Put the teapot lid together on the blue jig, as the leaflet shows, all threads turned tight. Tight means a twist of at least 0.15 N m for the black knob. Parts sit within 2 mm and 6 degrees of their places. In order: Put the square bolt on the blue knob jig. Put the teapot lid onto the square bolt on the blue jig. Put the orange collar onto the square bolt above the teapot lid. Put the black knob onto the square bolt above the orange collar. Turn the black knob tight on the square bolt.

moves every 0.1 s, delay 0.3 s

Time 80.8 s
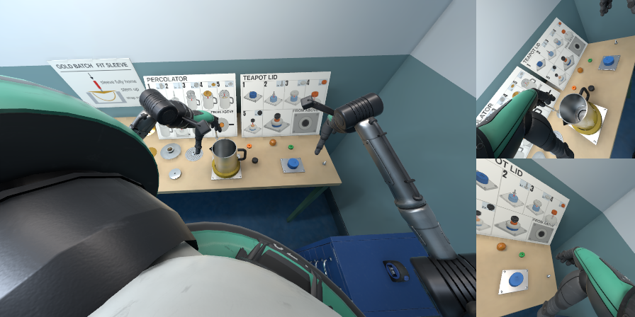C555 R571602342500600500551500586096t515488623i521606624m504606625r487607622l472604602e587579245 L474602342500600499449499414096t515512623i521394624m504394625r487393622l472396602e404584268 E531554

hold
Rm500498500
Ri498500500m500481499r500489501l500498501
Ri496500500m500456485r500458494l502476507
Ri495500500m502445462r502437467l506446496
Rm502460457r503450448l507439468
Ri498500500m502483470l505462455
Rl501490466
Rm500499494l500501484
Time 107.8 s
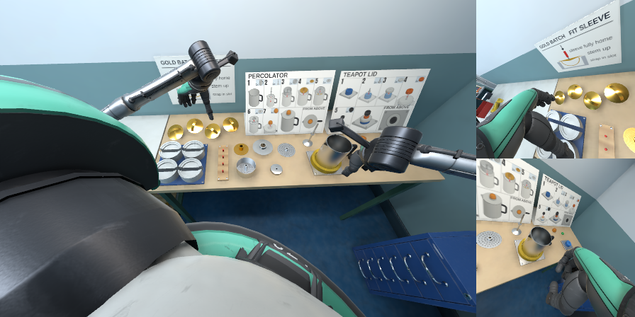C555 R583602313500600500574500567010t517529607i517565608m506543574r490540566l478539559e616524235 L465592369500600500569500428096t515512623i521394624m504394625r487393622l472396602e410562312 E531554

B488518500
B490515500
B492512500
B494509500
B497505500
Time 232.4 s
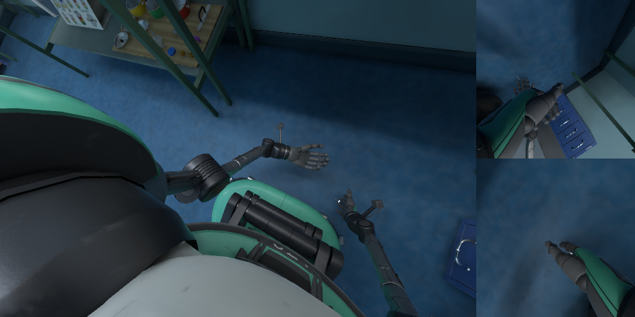C573 R558715237440558555564576489036t569588587i532633607m506643613r479635608l453613593e555591183 L541663275587456476458410512000t564409585i522441616m505440623r488441619l470448601e454592255 E531554

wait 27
R500500500
R500502499
R499503499
R499504500
R500504500
R500503500
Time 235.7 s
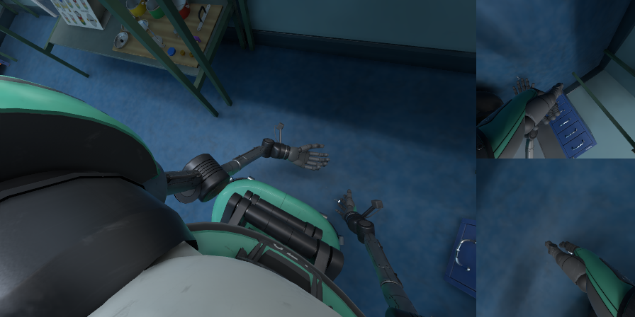C573 R558716237440558555564576489036t569588587i532633607m506643613r479635608l453613593e555591184 L541663275587456476458410512000t564409585i522441616m505440623r488441619l470448601e454592255 E531554

R500503500
R500503500
hold
R500501500
R500502500
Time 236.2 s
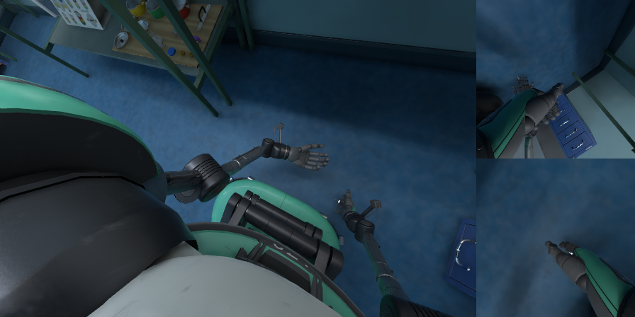C573 R558717237440558555564576489036t569588587i532633607m506643613r479635608l453613593e554592189 L541663275587456476458410512000t564409585i522441616m505440623r488441619l470448601e454592255 E531554

hold
R500501500
hold
R500501500m500500499
R500500500
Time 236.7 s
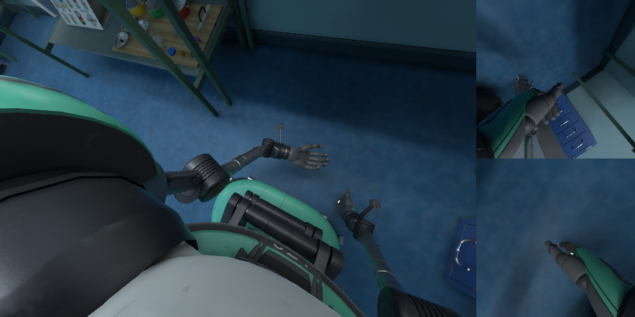C573 R558718237440558555564576489036t569588587i532633607m506643613r479635608l453613593e553592192 L541663275587456476458410512000t564409585i522441616m505440623r488441619l470448601e454592255 E531554

hold
hold
hold
Rm499501499
hold
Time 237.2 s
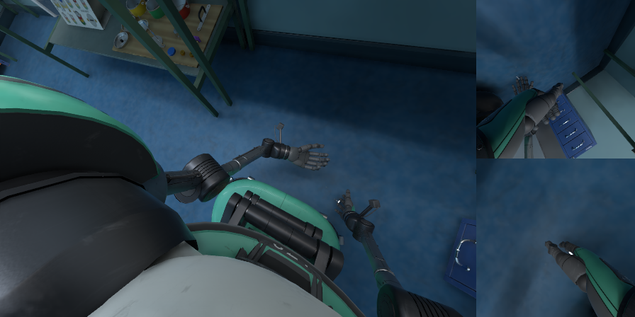C573 R559719237441559555564576488035t569588587i532633607m506642613r479635608l453613593e554593192 L541663276587456476458410512000t564409585i522441616m505440623r488441619l470448601e454592255 E531554

Rm499502499
hold
hold
hold
Rm499502498
hold
Rm499503497
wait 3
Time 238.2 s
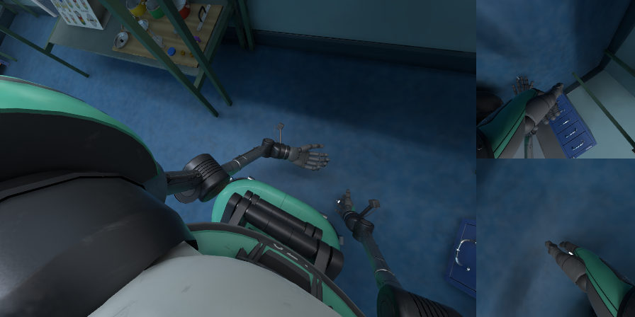C573 R559719237441559555565575488035t569588587i532633607m506642613r479635608l453613593e554593192 L541663275587456476458410512000t564409585i522441616m505440623r488441619l470448601e454592255 E531554

hold
hold
hold
hold
Rm499503497
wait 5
Rm500503498
hold
hold
Rm500503498
hold
hold
hold
hold
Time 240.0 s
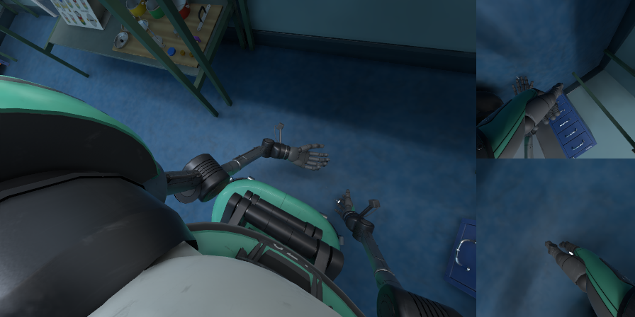C573 R558719237441559555564576488035t569588587i532633607m506643613r479635608l453613593e554593192 L541663276587456476458410512000t564409585i522441616m505440623r488441619l470448601e454592255 E531554

Rm499504496
hold
hold
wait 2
Rm499505496
hold
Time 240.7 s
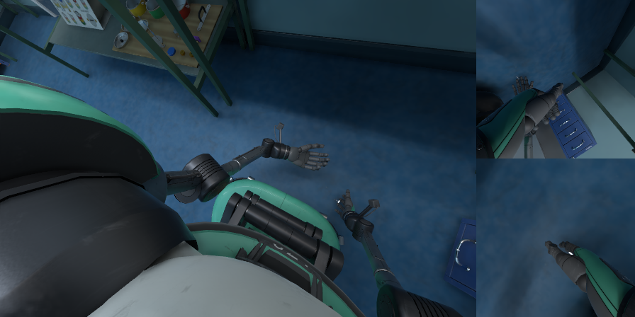C573 R559719237441559555565575488035t569588587i532633607m506642613r479635608l453613593e554593192 L541663276587456476458410512000t564409585i522441616m505440623r488441619l470448601e454592256 E531554

hold
Rm499505495
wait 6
Rm498505495
hold
hold
R500498500m499505496
hold
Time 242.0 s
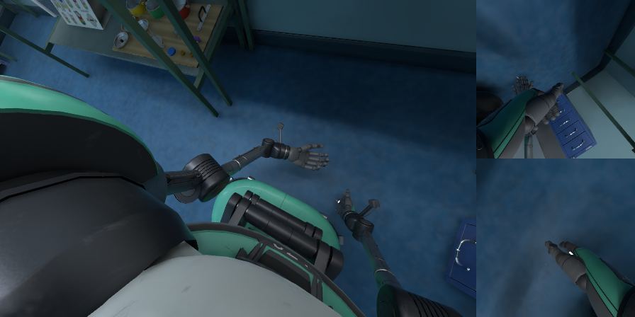C573 R558719237441559555565575488035t569588587i532633607m506643612r479635608l453613593e553593192 L541663276587456476458410512000t564409585i522441616m505440623r488441619l470448601e454592255 E531554

R500498501500502501500m499503498
R500499502500503501500m500501500
Rm500498502
Rm501496503
Rm501496503
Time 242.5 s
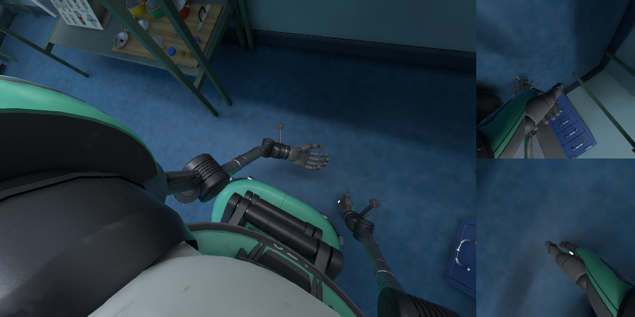C573 R558718237441558556564576487038t569588587i532633607m505648608r479635608l453613593e553592191 L541663275587456476458410512000t564409585i522441616m505440623r488441619l470448601e454592255 E531554

R499500501501500501500m501495504
hold
R499499500m500499501
hold
hold
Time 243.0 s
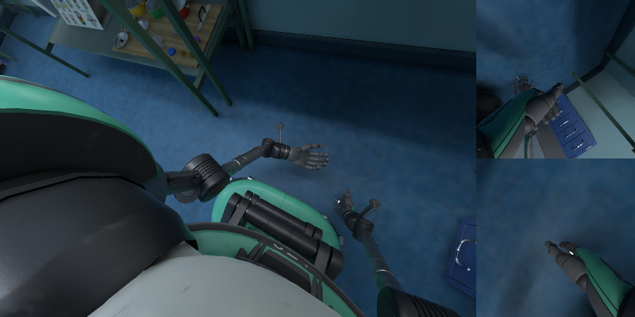C573 R558719238442558556563576487036t569588587i532633607m506644612r479635608l453613593e553592192 L541663276587456476458410512000t564409585i522441616m505440623r488441619l470448601e454592255 E531554

hold
hold
hold
hold
hold
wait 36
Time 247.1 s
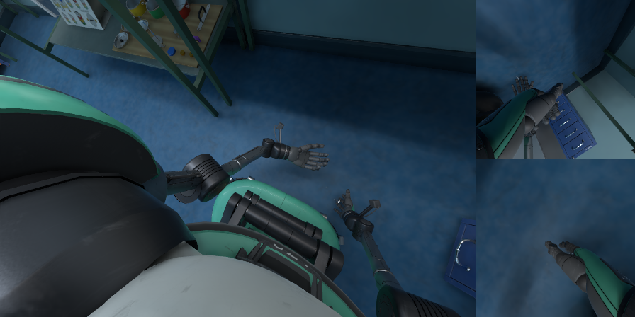C573 R558718238441558557563577487035t569588587i532633607m506643613r479635608l453613593e553593192 L541663275587456476458410512000t564409585i522441616m505440623r488441619l470448601e454592255 E531554

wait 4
R501500500
hold
R500500500
hold
R500501500
hold
Rm499502499
Rm499503498
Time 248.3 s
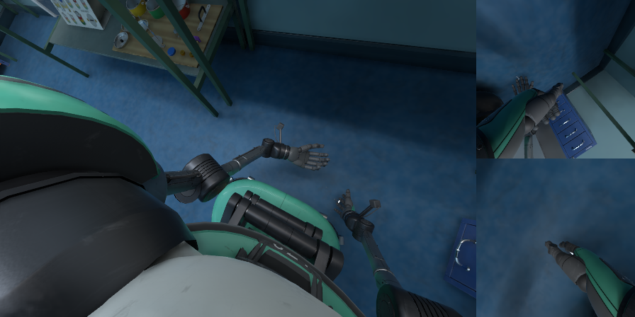C573 R558718238441558557563576487035t569588587i532633607m506643613r479635608l453613593e553593192 L541663275587456476458410512000t564409585i522441616m505440623r488441619l470448601e454592255 E531554

Rm498504497
Rm498505495
Rm498506494
Rm497507494
Rm497507494
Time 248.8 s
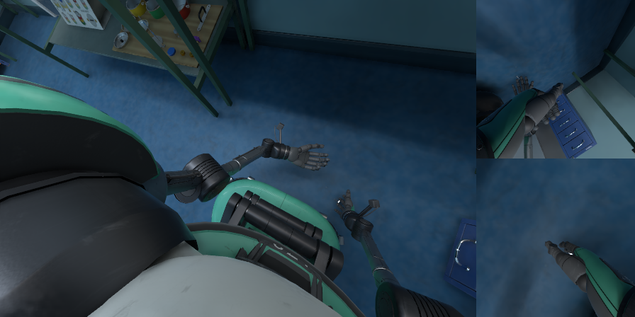C573 R559719237443560556565575486034t569588587i532633607m507639616r479635608l453613593e553593193 L541663276587456476458410512000t564409585i522441616m505440623r488441619l470448601e455593256 E531554

Rm497508494
Rm497508493
Rm497509493
Rm497510492
hold
Rm496511491
Rm496512489
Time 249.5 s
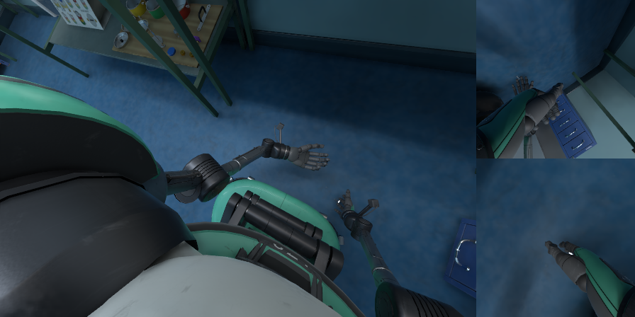C573 R559719237443560556565574486034t569588587i532633607m506640615r479635608l453613593e553593193 L541663276587456476458410512000t564409585i522441616m505440623r488441619l470448601e455593256 E531554

hold
R499498500m496515485
hold
hold
Rm495516482
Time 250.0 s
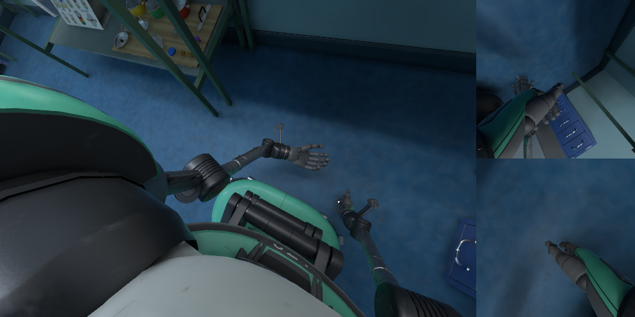C573 R559720238444561556566574485034t569588587i532633607m506639616r479635608l453613593e553593193 L542663276587456476458410512000t564409585i522441616m505440623r488441619l470448601e455593256 E531554

Rm495517481
Rm495518479
Rm495517480
Rm495515481
Rm495514483
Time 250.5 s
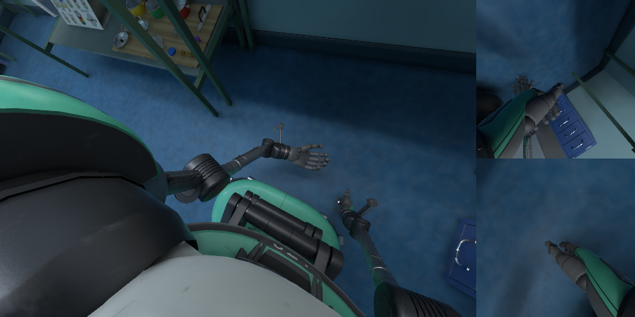C573 R559720238444561556566574485034t569588587i532633607m506640616r479635608l453613593e553593193 L542663276586456476458410512000t564409585i522441616m505440623r488441619l470448601e455593256 E531554

Rm495513483
hold
Rm495512488
Rm495512489
hold
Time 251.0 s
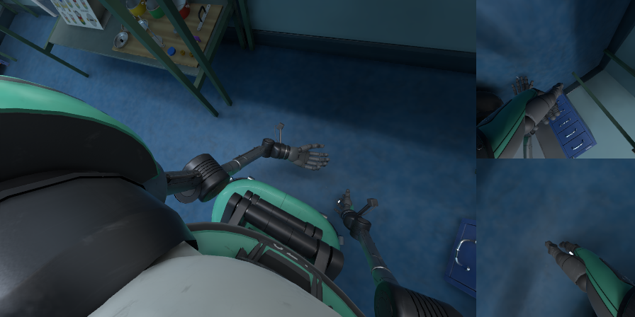C573 R559720238444561556566574485035t569588587i532633607m506642610r478635608l453613593e553593193 L541663276587456476458410512000t564409585i522441616m505440623r488441619l470448601e455593255 E531554

Rm495511491
Rm496510492
Rm496509494
Rm496507496
Rm496507496
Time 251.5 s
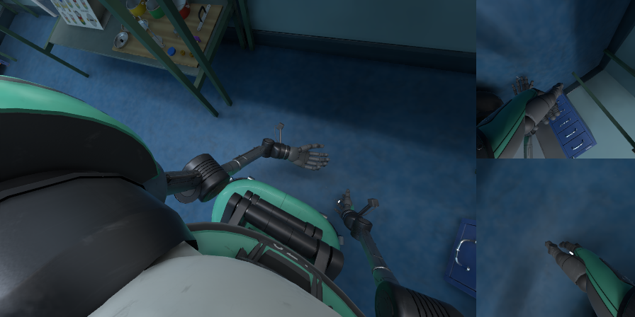C573 R559719238443560556565575486036t569588587i532633607m505644609r478635607l453613593e553593193 L541663276587456476458410512000t564409585i522441616m505440623r488441619l470448601e455593256 E531554

Rm496507495
hold
Rm496510491
hold
Rm496511490
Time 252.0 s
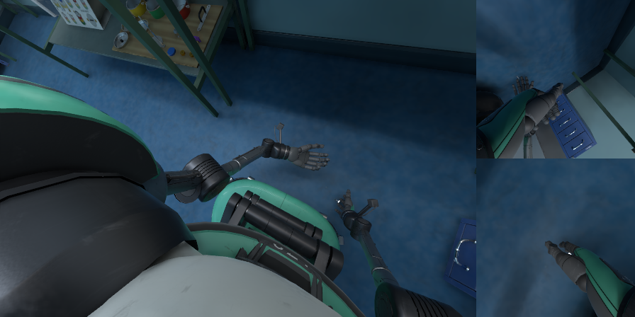C573 R560720237445562556567573485034t569588587i532633607m505640615r478635607l453613593e553593193 L542663276586456476458410512000t564409585i522441616m505440623r488441619l470448601e455593256 E531554

Rm496512489
Rm496513488
Rm496514487
Rm496514486
Rm497515485
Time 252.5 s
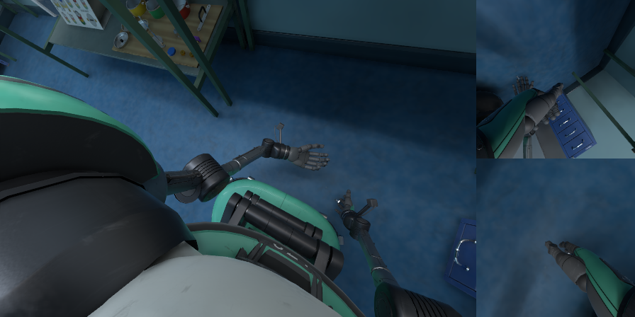C573 R560720237446563556567572484034t569588587i532633607m505639616r478635607l453613593e553593193 L542663276586456476458410512000t564409585i522441616m505440623r488441619l470448601e455593256 E531554

Rm497516483
Rm497514485
hold
Rm496514485
Rm496514484
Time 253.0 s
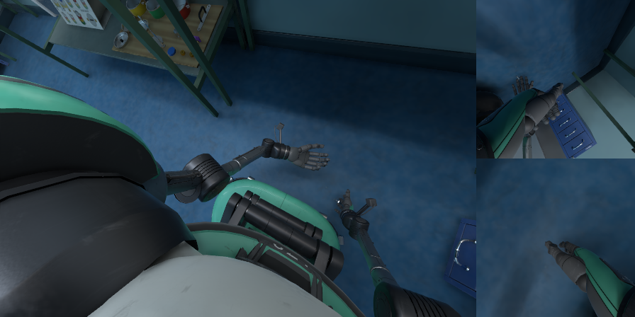C573 R559720238446563556568572484034t569588587i532633607m506641615r478635607l453613593e553593193 L542663276586456476457410512000t564409585i522441616m505440623r488441619l470448601e455593256 E531554

Rm496514483
Rm496513484
Rm496512485
Rm496513483
Rm496511487
Rm496510490
Rm496510491
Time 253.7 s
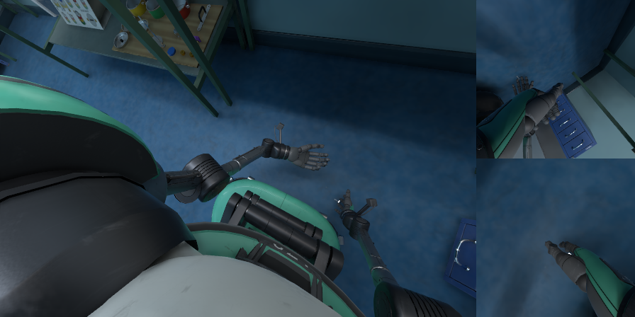C573 R559720238446563556567572484034t569588587i532633607m506640612r478635607l453613593e553593193 L542663276587456476458410512000t564409585i522441616m505440623r488441619l470448601e455593256 E531554

hold
Rm496508495
Rm496509494
Rm496508495
Rm496507496r500501498
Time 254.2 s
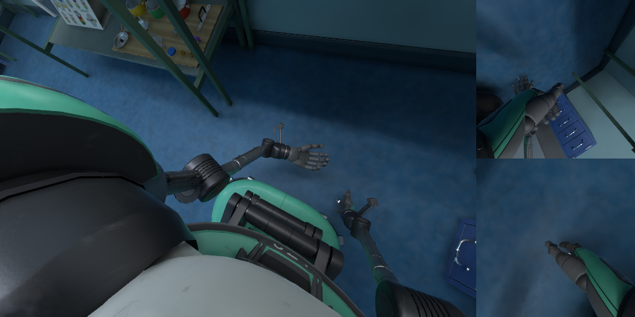C573 R560720238445563555567573484035t569588587i532633607m505643608r478634608l453613593e554593194 L542663276586456476458410512000t564409585i522441616m505440623r488441619l470448601e455593256 E531554

Rm496506497r500501499
Rm496506497
hold
Rm497508494r500499501
Rm497509493
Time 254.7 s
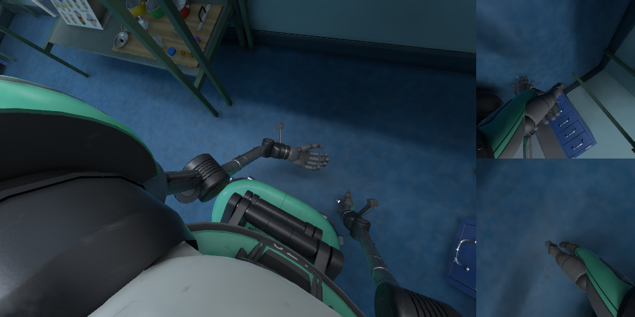C573 R560720237446563556568572484035t569588587i532633607m505642612r478635607l453613593e553593193 L542663276586456476457410512000t564409585i522441616m505440623r488441619l470448601e455593256 E531554

Rm497509493
hold
hold
Rm497511490
R500501500500500500500m497511489
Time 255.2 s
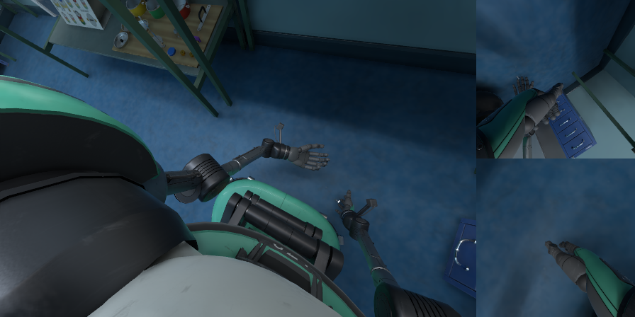C573 R560720237447564556569571483034t569588587i532633607m505641615r478635608l453613593e553593193 L542663276586456476457410512000t564409585i522441616m505440623r488441619l470448601e455593256 E531554

Rm497512488
Rm497514487
Rm494525479r498506495
R497485506513497522500m493529476r497506495
Rm493533472r500502499
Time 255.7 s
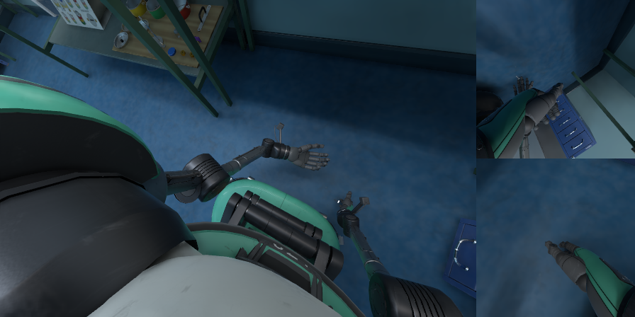C573 R562725236461577550579556475026t569588587i532633607m510625626r481628613l453613593e552593198 L542663276586456476457410511000t564409585i522441616m505440623r488441619l470448601e456593256 E531554

R500501500500500500500i500498502m492534471r501497502l501498502 L501500501
Rm491535469r501496503
Ri500498501m497506493 L500499500
Rm502493507
R496498497m503491509
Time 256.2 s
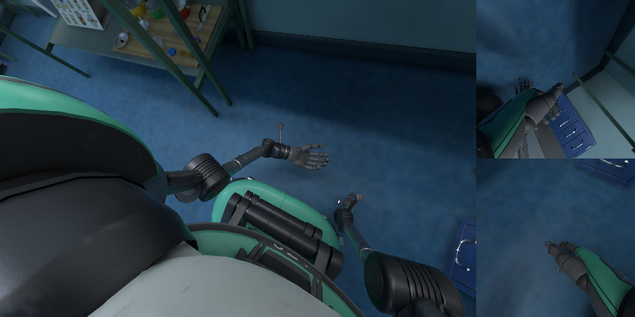C573 R564726235469583546583547470038t569588587i532632608m504650607r479634608l454612594e550592207 L541663276587456476458410512000t564409585i522441616m505440623r488441619l470448601e454592256 E531554

Rm502495504
hold
Rm501501498r499499501
Rm500502497
Rm500502497
